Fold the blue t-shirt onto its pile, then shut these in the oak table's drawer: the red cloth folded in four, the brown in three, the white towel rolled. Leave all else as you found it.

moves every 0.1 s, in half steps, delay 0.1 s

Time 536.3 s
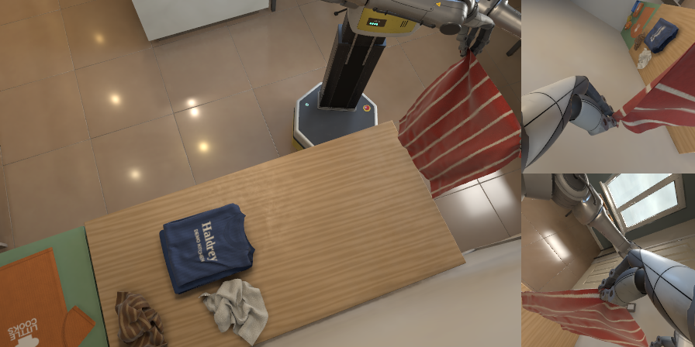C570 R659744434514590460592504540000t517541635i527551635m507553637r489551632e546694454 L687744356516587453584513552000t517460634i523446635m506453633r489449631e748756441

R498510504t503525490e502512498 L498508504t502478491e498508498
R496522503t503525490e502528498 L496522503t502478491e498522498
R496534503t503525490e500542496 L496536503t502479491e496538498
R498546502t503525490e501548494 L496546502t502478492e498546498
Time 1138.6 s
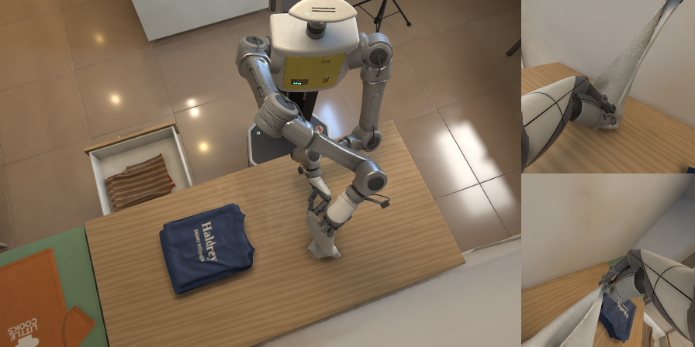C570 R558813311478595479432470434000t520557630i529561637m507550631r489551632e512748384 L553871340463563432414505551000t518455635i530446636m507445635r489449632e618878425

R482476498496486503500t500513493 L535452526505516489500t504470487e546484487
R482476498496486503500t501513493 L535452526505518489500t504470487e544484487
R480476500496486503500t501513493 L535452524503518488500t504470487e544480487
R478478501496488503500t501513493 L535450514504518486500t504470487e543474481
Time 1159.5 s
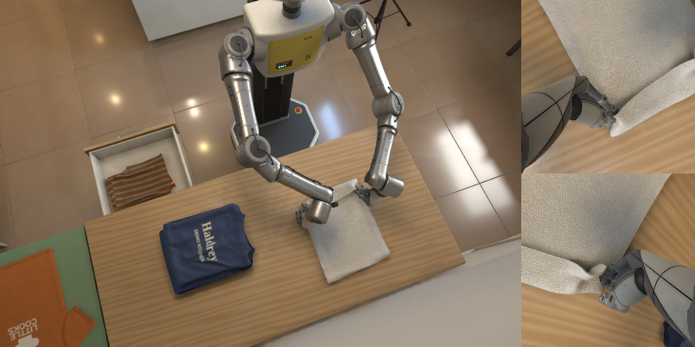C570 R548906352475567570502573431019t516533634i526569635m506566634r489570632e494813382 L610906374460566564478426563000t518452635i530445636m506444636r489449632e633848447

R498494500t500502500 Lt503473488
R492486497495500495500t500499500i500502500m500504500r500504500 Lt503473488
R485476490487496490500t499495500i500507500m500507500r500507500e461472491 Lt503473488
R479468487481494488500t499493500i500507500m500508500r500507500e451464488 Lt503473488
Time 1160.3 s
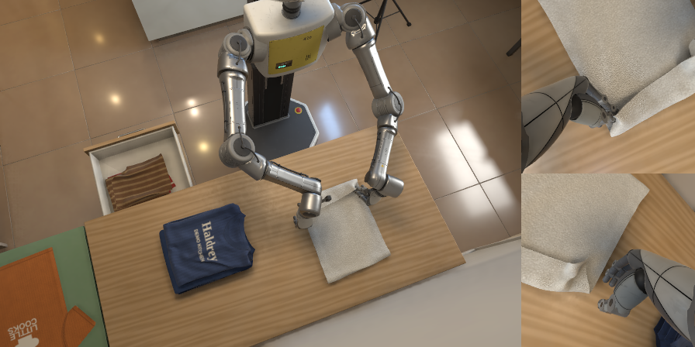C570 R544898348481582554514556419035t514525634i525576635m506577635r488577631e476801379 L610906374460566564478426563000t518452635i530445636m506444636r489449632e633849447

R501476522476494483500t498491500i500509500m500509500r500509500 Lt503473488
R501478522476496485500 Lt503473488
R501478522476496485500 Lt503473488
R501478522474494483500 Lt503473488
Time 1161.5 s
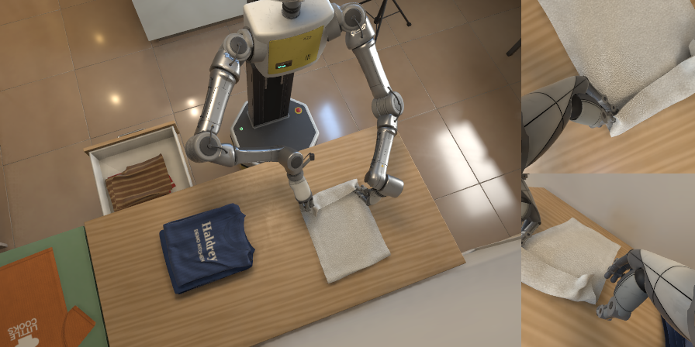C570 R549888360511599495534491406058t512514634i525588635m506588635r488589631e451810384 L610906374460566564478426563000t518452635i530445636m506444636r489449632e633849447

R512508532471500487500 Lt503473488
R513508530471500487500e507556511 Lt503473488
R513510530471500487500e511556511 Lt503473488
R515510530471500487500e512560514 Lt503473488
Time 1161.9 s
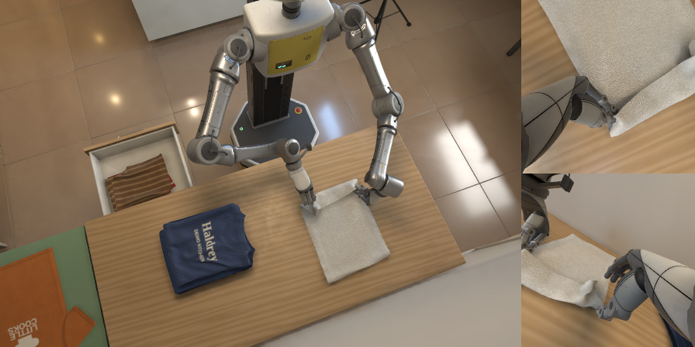C570 R552889365521595476532471410059t512513634i525588635m506588635r488589631e451819386 L610906374460566564478426563000t518452635i530445636m506444636r489449632e633848447

R513510528471500487500e514558516 Lt503473488
R510508521479500489500 Lt503473488
Lt503473488
R500502502496500500500 Lt503473488
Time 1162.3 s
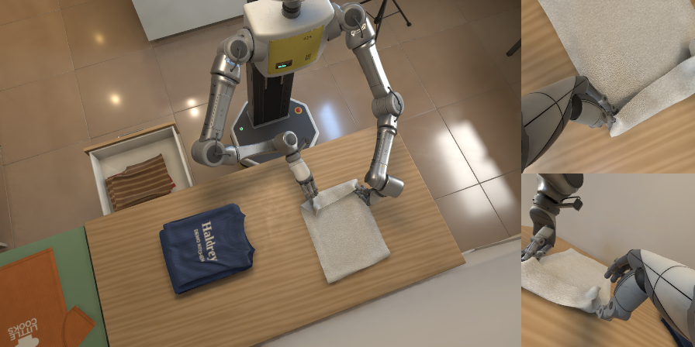C570 R555890370530586459528451418059t512513634i525588635m506588635r488589631e453830389 L610906374460566564478426563000t518452635i530445636m506444636r489449632e633848447

Lt503473488
Lt503473488
Lt503473488
Lt503473488
Lt503473488
R502498500 Lt503473488
Lt503473488
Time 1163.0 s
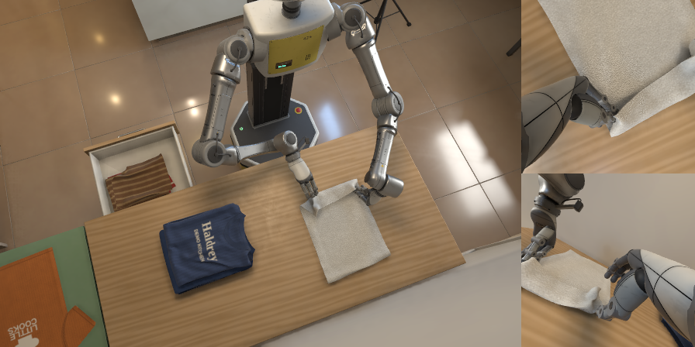C570 R555890370530586458528450418059t512513634i525588635m506588635r488589631e453831389 L610906374460566564478426563000t518452635i530445636m506444636r489449632e633848447

Lt503473488
Lt503473488
Lt503473488
Lt503474489r500499500
Lt501487494i493507497m500502497r500494500
L500496502t499505498i495493500m500492499r500487500
L502496502t497516500i495487500m500488500r500484500
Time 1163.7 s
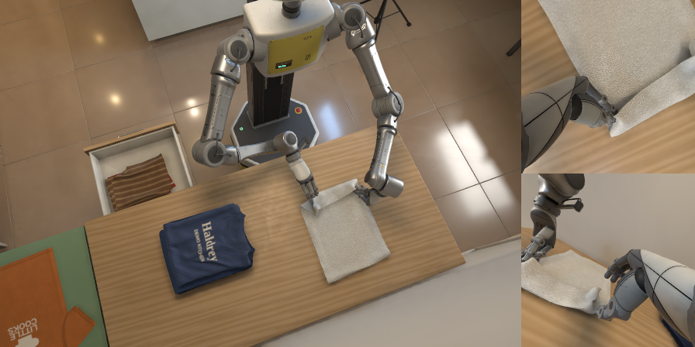C570 R555890370530586458528450418059t512513634i525588635m506588635r488589631e453831389 L610906374460566564478426563000t518453635i529444636m506443636r489446631e633848447

L502494502t497517500i497486499m500487500
Lt498515500i498488498m500491500r500492500
L500496500t499505500i499495500m500497500
L500496500i500499500m500499500
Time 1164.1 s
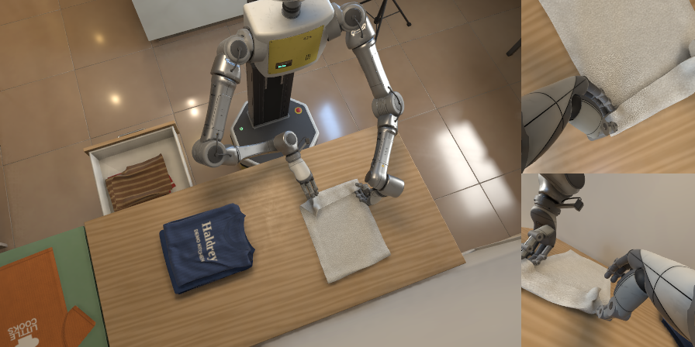C570 R555890370530586458528450418059t512513634i525588635m506588635r488589631e453831389 L610905374460566564478426563024t515470634i525429635m506431635r489431632e633848447

Rt500498500i500502500m500502500r500502500 L504494500498500500500t500501500i500499500m500496500r500497500
R504498502t500497500i500503500m500503500r500503500 L513488495492500497500t499505500i500496500m500492500r500494500
R506498503m500503500 L519480492488500497500i500494500r500494500
R508498501 L521478490488500497500m500496500
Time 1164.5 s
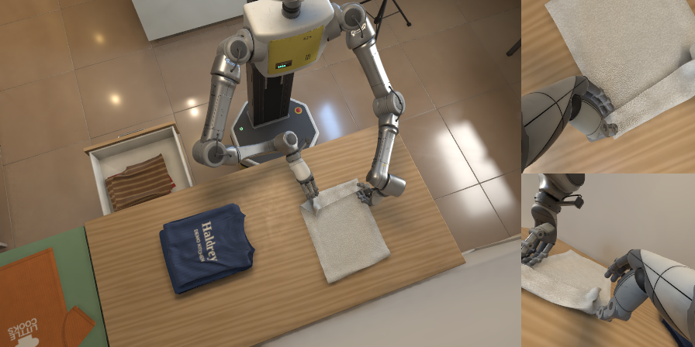C570 R556890370530586458528450418063t512511634i525590635m507590635r488591631e454831389 L612904372461569561477428566030t515472634i524426635m506425635r489426632e634848447

R508498501502500500500t500498500i500502500m500502500r500502500 L519478492486500496500t500501500i500499500m500500501
R508498499506498503500t499495500i500505500m500505500r500505500 L508476501481500494500t499504500i500497500m500498500r500496500
R510498497508496503500t499494500i500506500m500506500r500506500 L497474510475502493500t499507500i500494500m500494500r500493500e534512536
R510496497508496503500 L494474513473504493500t498510500i500490500m500491500r500490500e532516538
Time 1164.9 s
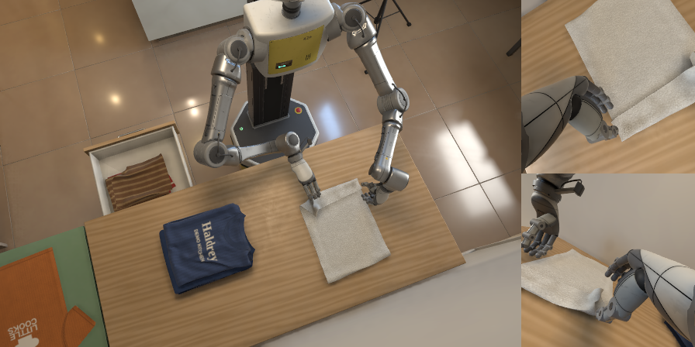C570 R557891369529587461530453417070t512508634i525594635m507594635r488595631e455831388 L615899370464578552474439575038t514476634i525422635m506422635r489421632e639848451

R510496497507496505500 L492474513475504493500t498509500i500490500m500490500r500491500e524516535
R510496497507496505500 L490476513475504493500
R510496497508496503500 L493476511475504493500
R510498497508498503500 L493476511475504493500
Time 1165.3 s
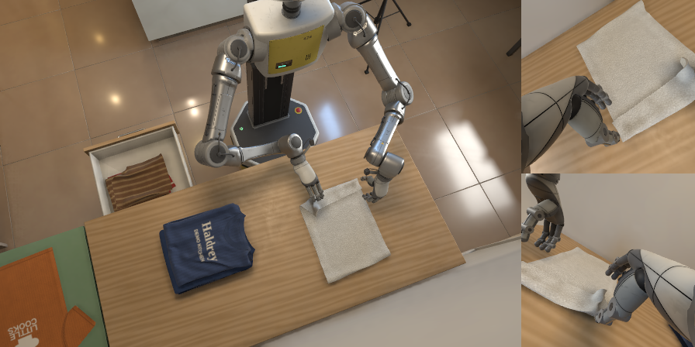C570 R560890369528590467534458416077t511504634i525597635m507597635r488598631e456828387 L614894372471589535474457586058t513486634i525412635m507411635r488411632e646852461

R510498497508498503500 L492476513475504493500
R510496497508496503500 L492478513475504493500
R511496495510496503500t500497499i500503500m500503500r500503500e511478491 L490482513475502493500t500502500i500499500m500499500r500498500
R511502493511498505500e515478490 L482494516473502491500t499505500i500495500m500496500r500495500
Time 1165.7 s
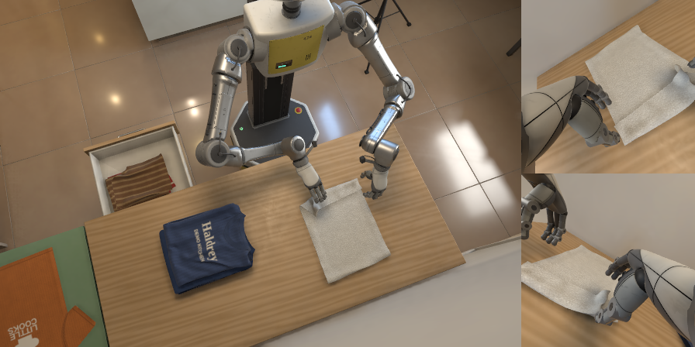C570 R562890368526593473537465414077t511504634i525597635m507598635r488598631e457825386 L613890373477596517474477594059t512486634i525411635m507411635r488411632e650855469

R513504493513500506500t500497500e517484492 L478506519471500489500t499508499i500492500m500492500r500492500
R515504494514500504500e519486492 L473512521469500490500t498510499i500490500m500490500r500490500
R515504494514500504500 L471512521469500490500m500492500
R513504491513500506500 L473514521469500490500t499505500i500496500
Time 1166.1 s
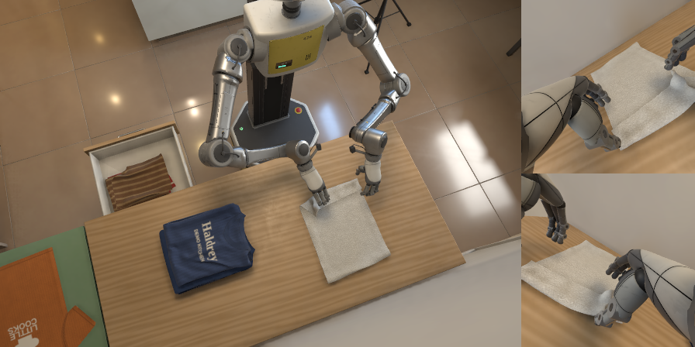C570 R565892366523596483538475411083t510501634i525600635m507600635r488601631e461821384 L609891376485599495474501596077t511495634i525402635m507402635r488401632e649862479

R511502493511500505500 L476512519473500491500
R506500497 L484508512485500494500
R502498500502500500500
hold
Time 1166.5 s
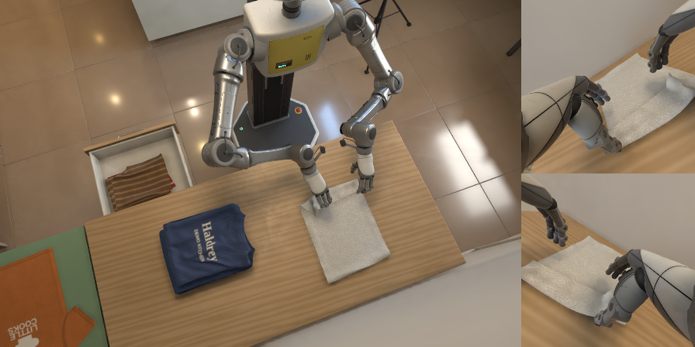C570 R567893365520597490539482410083t510501634i525600635m507600635r488601631e464819383 L605892378491597480474518595083t511499634i525399635m507399635r488399632e646870488

L498500502
R500502500500500502500t500501500i500497500m500497500r500498500 L500502502502500500500t500497500i500502500m500502500r500502500
R504512497505500505500i500498500m500499500r500497500 L502514500508502499500t501495500i500505500m500505500r500504500
R511522493511498509500t500505500i500496500m500498500 L504524497512502499500t501495500
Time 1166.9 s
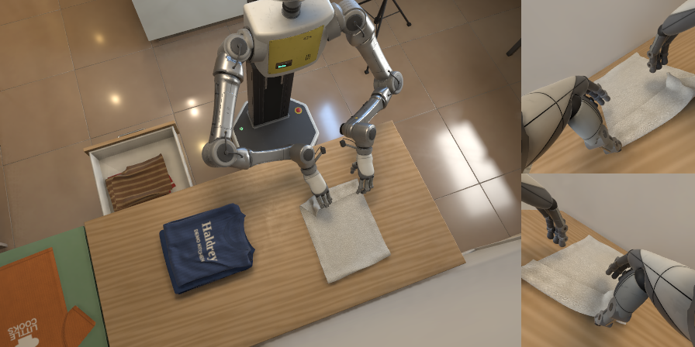C570 R568894365519598491539484409081t511501634i525599635m507599635r488600631e464819382 L605893378491598481474516595081t511498634i525400635m507400635r488400632e645870488

R513528491511498511500t500501500i500499500m500499500 L506526497514500500500t501495500i500505500m500505500r500504500
R511528491511500509500i500499500 L506528497516500498500t500497500i500501500m500501500r500504500
R511526491511500509500t500500499i500501500e535492496 L504528497516502498500t500493500i500503500m500502500
R509522493509500509500t500501500m500499500 L502524498514502500500t500498500m500502500r500501500
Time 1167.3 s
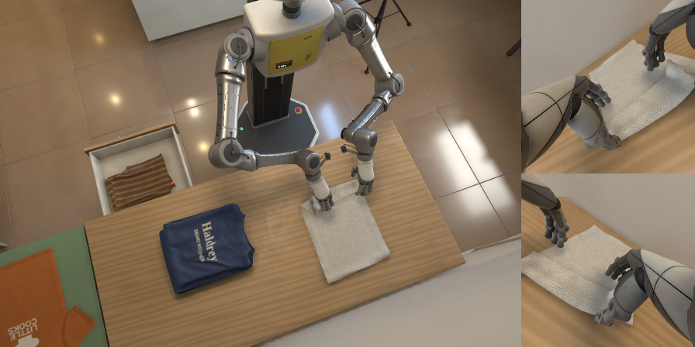C570 R570900363512599500540495409078t511503634i525597635m507598635r488598631e470818382 L607900378492599493475505597071t512492634i525405635m507405635r488405632e645869484

R504518498505500507500 L502520500t500497500r500501500
R500514502 L500514502t500502500
R500512502 L498512502
R500512502 L498512502e500500496
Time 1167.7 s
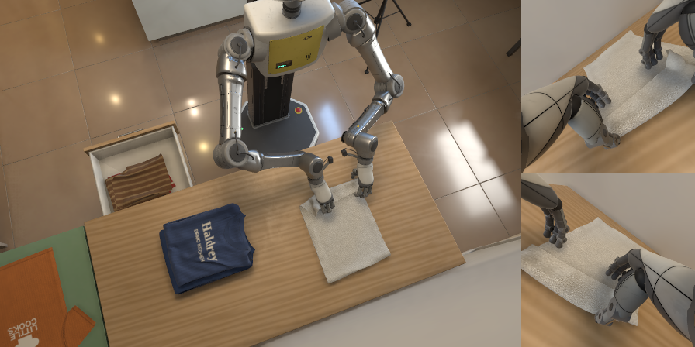C570 R571905363508600504541500409077t511504634i525597635m507597635r488598631e474818382 L607905378491600498476500597066t512490634i525407635m507407635r489407632e645868482

R498514502 L500512502
R498514500 L500512502
R498514500 L498514502
R498510504t500502500i500497500m500497500r500498500 L498512502t500497500i500502500m500502500r500502500
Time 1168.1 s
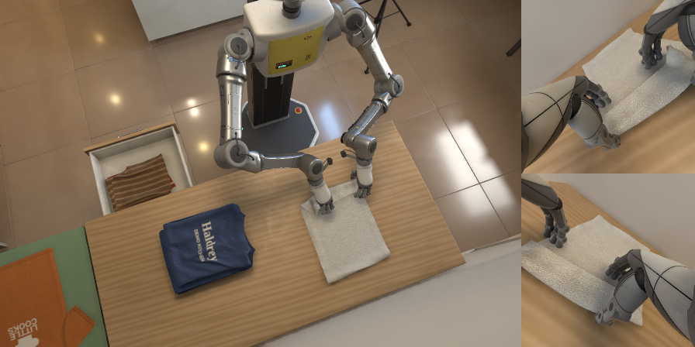C570 R571908362508600504541500409077t511504634i525597635m507597635r488598631e475821382 L607908378491600498476500597067t512491634i525407635m507407635r489407632e645869483

R497504506t501505500i500493500m500494500r500494500 L500506504t501494500i500506500m500506500r500506500
R497500506t501508500i500490500m500491500r500491500 L499500508t501491500i500509500m500509500r500509500
R497498508t502510500i500489500m500490500r500489500 L497498508t502489500i500511500m500511500r500510500
R497498508t502511500i500489500m500489500r500489500 L497498506t502490500i500511500m500511500r500511500
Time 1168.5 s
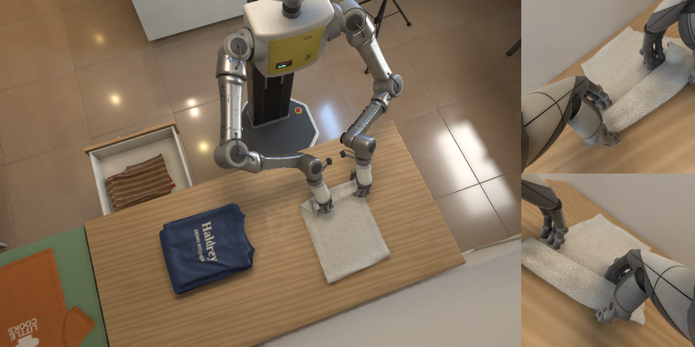C570 R571909363508600504541500409063t512510634i525589635m507590635r488591631e475822383 L607909378491600497476500597054t513484634i525414636m506414636r489414632e644869484

R497498508t502510500i500489500m500489500r500489500 L497498506t502490500i500510500m500511500r500507500
R497498508t502510500i500495500m500495500r500495500 L497498508t501497500i500505500m500506500r500506500
R497498508i500495500m500495500r500495500 L497498508t500498500i500504500m500504500r500504500
R497500508t500503500m500497500r500496500 L497498506t500498500
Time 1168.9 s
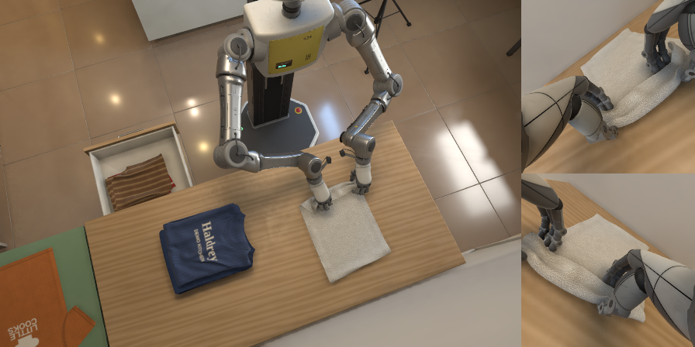C570 R570909365508600503541500409040t514522634i525578635m506579635r488580631e474822383 L606909379491600497476500597035t514475634i525424636m507424636r489423632e644870484

R497500508t500499500i499500500m500499500 L497498506t500499500r500504500
R497498508t500504499i499497499m500499499r500494500 L497498508t500494499i500505499m500503499r500506500
R497498506t501509498i499495499m500497499r500495500 L497498508t501490498i500507498m500505499r500507500
R497498508t501512498i500493499e504494498 L497500508t501490498i499507498
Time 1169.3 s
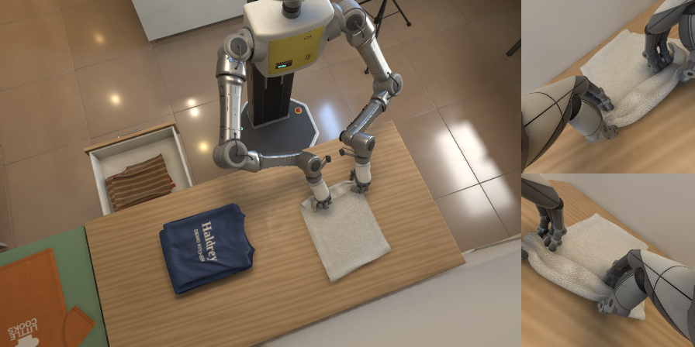C570 R570909366508600504541500409035t514525634i524576635m506577635r488574631e474823383 L606909380491600497476500597029t515473634i525428635m507427635r489429632e644870485

R497498508t500509499m500497500 L497500508t500494499
R497498506t500505500i500497500m500498500r500498500 Lt499499500i500502500r500502500
R495498505t499500500m500498500r500497500 L499498506t499502501i500500501r500502500
R497498506t499498500r500496500 L497498506t499503501m500501500r500502500
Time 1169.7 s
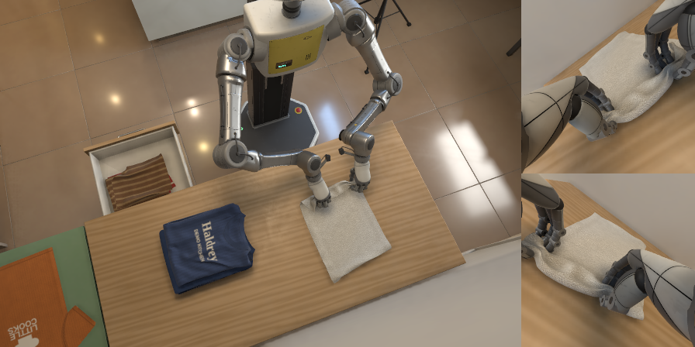C570 R570909367508600504541500409021t516535633i524570634m506573634r489571631e474822383 L606909381491600497476500597019t516466633i524432634m506430635r489433632e644870486

Rt499497501 Lr500502499
R500498504t499497501i500501501m500499501r500498500 Li500501500m500502500r500503499
hold
Rr500499500 L500498502t500501500
Ri500499500m500499500r500498500
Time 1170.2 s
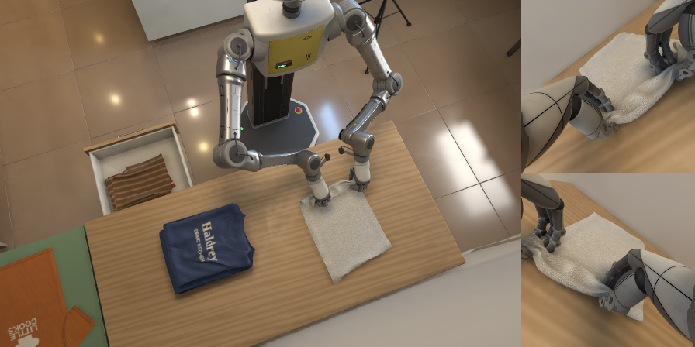C570 R569909368508600504541500409024t515531634i524570635m506571635r489567631e474822383 L606909382491600498476500597021t515469634i524432635m506431635r489436631e644870486

Rt500502500i500498500m500498500 Lt500498500i500502500m500501500
R498498502t500507499i500495499m500497499 Lt500493499i500504499m500502500
Rt501510498i500494499m500496499r500499500 Lt501490498i500506499m500503499
Rt501509498i500494499r500498500 Lt501490498i500506499m500504499r500502500
Rt500507498i500496499m500497499 Lt500492498m500504499
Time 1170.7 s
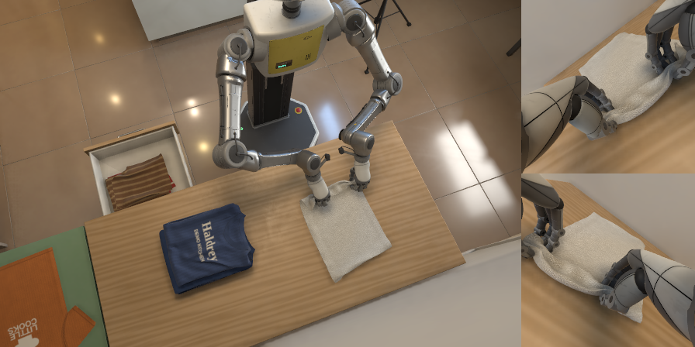C570 R569909368508600504541500409013t516537633i524565635m506568634r489565631e473822383 L605909382491600498476500597014t516464633i525435635m507433635r489436631e644870486

R498500504t500505499i500497499m500497500r500498500 Lt500494498i499504499r500502500
Rt500505499i500497499r500498500 L498500504t500494498m500504499r500502500
R498498504t500504499 Lt500494499i499504499r500502500
Rt500505498i499497499m500497499r500498500 Lt500494499
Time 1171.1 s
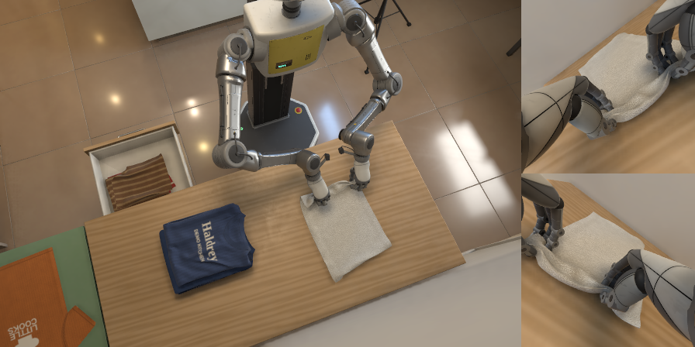C570 R569909368508600503541500409009t517540632i525563634m506566635r489563632e473822383 L605909382491600497476500597010t517462632i524437635m507435635r489438631e644870487

R500498504t500505498i499496499 L500498502t500494499i500504499
R500498502504500500500t500505499 L500498500504500500500t500493498i500505498m500504499r500502500
R500494498516500504500t500505499 L502496496516500504500t500493498
R501492492525500509500t500505499 L503492494525500509500t500493498i499505499
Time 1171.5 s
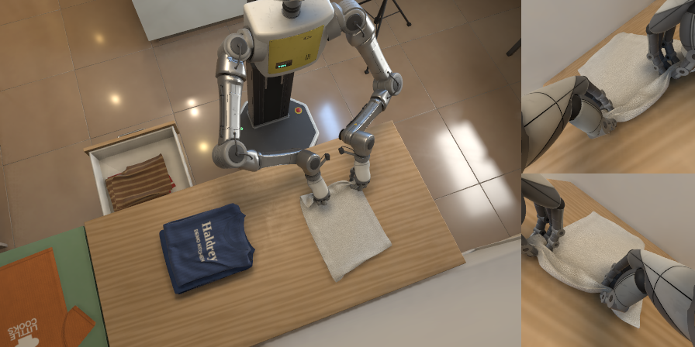C570 R569909368507600506541503409008t517540632i524563634m507565635r489562632e473822383 L605909382491600500476498597009t517462633i525437634m507436635r489440631e645870486

R501490490527500509500t500506498r500499500 L503490492529500510500t500493498
R501488492527500509500t500506498 L503488492529500510500t500493498r500501500
R501486492529500511500t500506498e533456492 L503488494529500510500t500492498i499505499r500502500
R503488494525500509500t500506499m500498500e539458493 L503488494525500509500t500492498m500503500
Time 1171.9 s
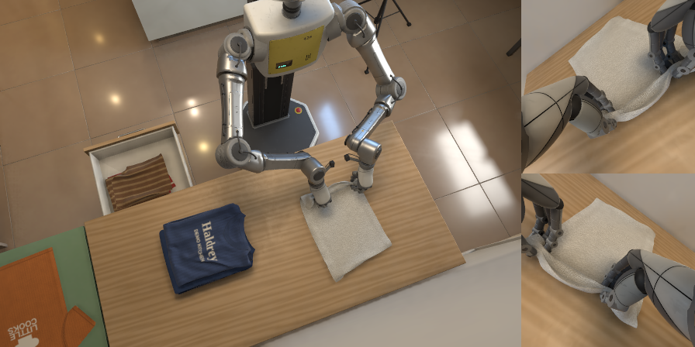C570 R569908367500596527540525412007t517540633i524562634m506565634r489561632e477814381 L606907381483596522477475594008t517462633i524439635m507437635r489441632e645865476

R502492498513500506500t500506498e525476497 L502492498514500504500t500492498
R500494500t500506498 Lt500491497i500505498m499504499r500501500
Rt500507498i500496499m500498499r500499500 L498496502t501491497r500502500
Rt500507498 Lt501491497i500505498
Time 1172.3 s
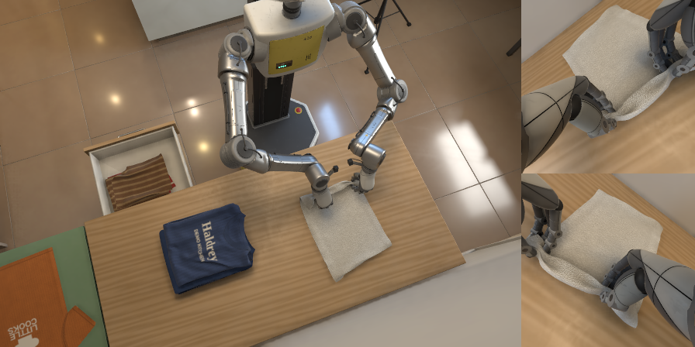C570 R570906366497593536539534414007t517540633i524562634m507564635r489561632e481808380 L606906381481593530478466591007t517462633i524439635m506437635r489442632e645862471

Rt500507498 Lt501491498m500504499
Rt500507498m500498500r500499500 Lt500491498
Rt500507498 L500500500t500491498
Rt500507498 Lt501491497i499506498m500505498
Rt500508498i499496499m500497499 Lt501490497r500501500
